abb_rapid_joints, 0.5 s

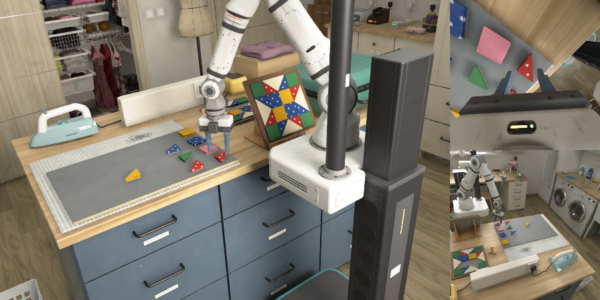R joints -42 26 130 0 24 92, 354 263 50, 0 0 -100, -76 -65 0, 52. Torso joints 593. Base. Camera -754 918 683, 76 -47 -45, -55 -83 -8
MoveAbsJ [-41.9,26.4,129.9,-0.3,23.7,91.8], vmax, fine, tool0;
g_MoveTo 51.6;
Set_torso [593.5];
Set_base [0.0,0.0,0.0];

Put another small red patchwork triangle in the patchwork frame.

MoveAbsJ [-41.8,30.2,129.8,0.5,20.3,91.2], vmax, fine, tool0;
g_MoveTo 31.6;
Set_base [0.2,0.0,0.0];
